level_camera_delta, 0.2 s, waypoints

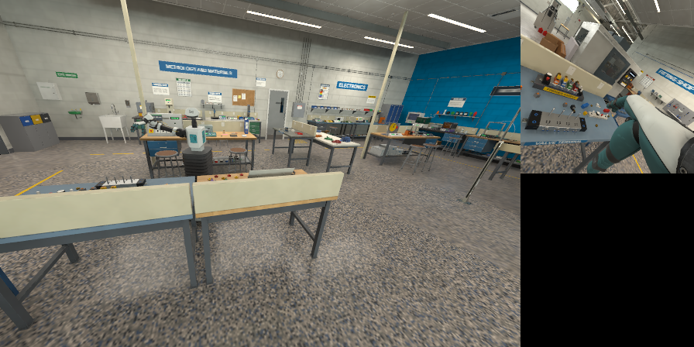R -1217 396 1777, -10 90 -42, -21 -44 -87, 96, tips 15 -12 123, 23 106 124, 6 106 125, -10 40 67, -21 39 61. Base. Camera 819, 2 40 92, 100 -6 0

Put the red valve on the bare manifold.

R486496497498501500500t500500500i500500500m500500500r500500499l500500499 B500500500
